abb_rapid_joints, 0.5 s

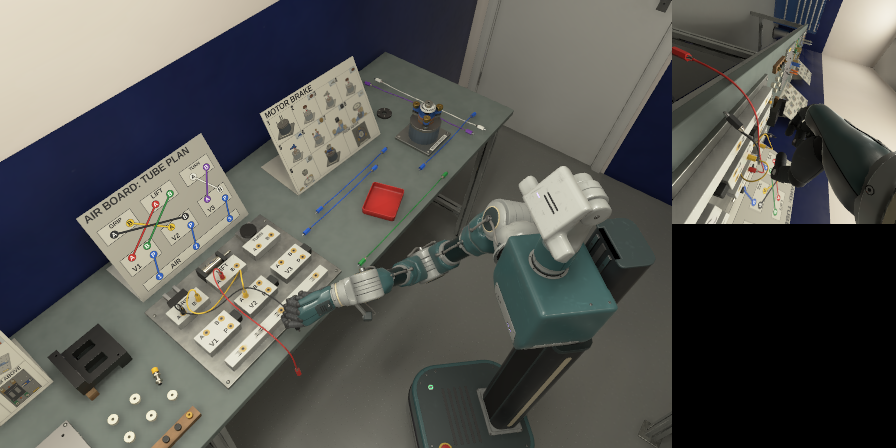R joints 20 17 -25 119 -8 -66 -41, 605 -123 938, 71 -55 -44, 62 78 4, 16, tips 17 25 106, 17 69 107, 6 43 75, -10 40 66, -22 39 60. Torso joints 655. Base. Camera 559 527 2100, -7 -61 -79, -99 12 0
MoveAbsJ [20.2,17.3,-24.8,118.8,-8.1,-65.6,-40.6], vmax, fine, tool0;
g_MoveTo 16.2;
Set_thumb [16.8,25.0,106.3];
Set_index [17.0,69.1,107.2];
Set_middle [5.9,43.3,74.6];
Set_ring [-10.0,40.4,65.7];
Set_little [-21.7,38.7,59.8];
Set_torso [654.8];
Set_base [0.0,0.0,0.0];

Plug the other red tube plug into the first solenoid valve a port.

MoveAbsJ [8.7,12.8,-45.7,125.0,-37.8,-73.7,-26.5], vmax, fine, tool0;
g_MoveTo 16.7;
Set_thumb [16.7,25.2,106.2];
Set_index [16.9,69.2,107.6];
Set_middle [5.8,43.7,75.0];
Set_ring [-10.0,40.6,65.7];
Set_little [-21.0,38.7,59.1];
Set_torso [655.7];
